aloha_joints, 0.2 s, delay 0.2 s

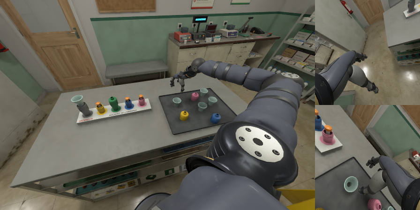R joints 87 92 -93 96 83 -47 12, 490 -551 134, 0 1 -100, 100 -10 0, 75, tips 15 2 124, 24 92 125, 6 92 125, -9 40 66, -21 39 59. L joints -30 68 73 118 85 -98 7, 349 505 295, 0 0 -100, -100 0 0, 96, tips 15 12 123, 21 -106 124, 4 -106 125, -13 -107 122, -28 -104 102. Torso joints 726. Base. Head -41 45. Camera 112 -53 580, 54 -46 -70, -65 -76 0
[-0.515, 1.193, 1.266, 2.057, 1.477, -1.710, 0.125, 1.00, 0.015, 0.012, 0.123, 0.021, -0.106, 0.124, 0.004, -0.106, 0.125, -0.013, -0.107, 0.122, -0.028, -0.104, 0.102, 1.514, 1.613, -1.629, 1.673, 1.440, -0.818, 0.212, 0.78, 0.015, 0.002, 0.124, 0.024, 0.092, 0.125, 0.006, 0.092, 0.125, -0.009, 0.040, 0.066, -0.021, 0.039, 0.059, 0.726, 0.000, 0.000, 0.000, -0.708, 0.781]

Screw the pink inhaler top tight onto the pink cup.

[-0.505, 1.194, 1.261, 2.056, 1.476, -1.715, 0.126, 1.00, 0.015, 0.012, 0.123, 0.021, -0.106, 0.124, 0.004, -0.106, 0.125, -0.013, -0.107, 0.122, -0.028, -0.104, 0.102, 1.579, 1.714, -1.753, 1.508, 1.598, -0.754, -0.028, 0.78, 0.015, 0.002, 0.124, 0.024, 0.092, 0.125, 0.006, 0.092, 0.125, -0.009, 0.040, 0.066, -0.021, 0.039, 0.059, 0.725, 0.000, 0.000, 0.000, -0.708, 0.781]
